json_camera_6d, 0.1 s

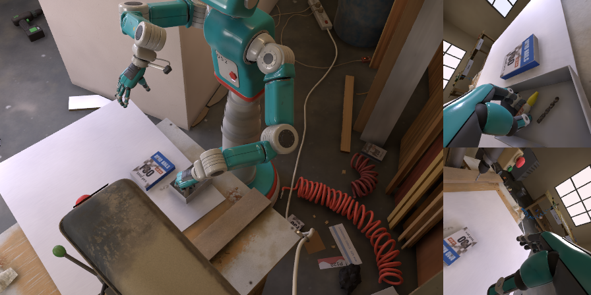R -220 -132 1053, -1 58 81, -71 57 -42, 63, tips 10 -8 81, 14 69 82, 3 70 83, -8 70 80, -19 69 68. L -100 112 1171, -1 59 81, 100 4 -2, 10, tips 10 -21 82, 15 -41 83, 4 -40 83, -6 -26 38, -14 -26 34. Camera 1038, 1 -58 -81
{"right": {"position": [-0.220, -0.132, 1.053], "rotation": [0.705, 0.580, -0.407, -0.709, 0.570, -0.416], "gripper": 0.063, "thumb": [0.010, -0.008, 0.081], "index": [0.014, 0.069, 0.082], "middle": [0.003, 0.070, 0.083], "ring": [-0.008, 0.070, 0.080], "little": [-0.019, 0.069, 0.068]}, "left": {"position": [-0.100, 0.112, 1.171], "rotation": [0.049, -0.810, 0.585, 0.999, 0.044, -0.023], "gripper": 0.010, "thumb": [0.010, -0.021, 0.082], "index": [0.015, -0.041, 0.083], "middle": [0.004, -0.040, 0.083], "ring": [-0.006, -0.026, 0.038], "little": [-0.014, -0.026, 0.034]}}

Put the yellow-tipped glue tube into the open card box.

{"right": {"position": [-0.220, -0.131, 1.053], "rotation": [0.705, 0.580, -0.408, -0.709, 0.570, -0.416], "gripper": 0.063, "thumb": [0.010, -0.008, 0.081], "index": [0.014, 0.069, 0.082], "middle": [0.003, 0.070, 0.083], "ring": [-0.008, 0.070, 0.080], "little": [-0.019, 0.069, 0.068]}, "left": {"position": [-0.100, 0.112, 1.173], "rotation": [0.049, -0.809, 0.586, 0.999, 0.044, -0.023], "gripper": 0.000, "thumb": [0.011, -0.033, 0.078], "index": [0.014, -0.035, 0.081], "middle": [0.004, -0.033, 0.080], "ring": [-0.006, -0.026, 0.038], "little": [-0.014, -0.026, 0.034]}}
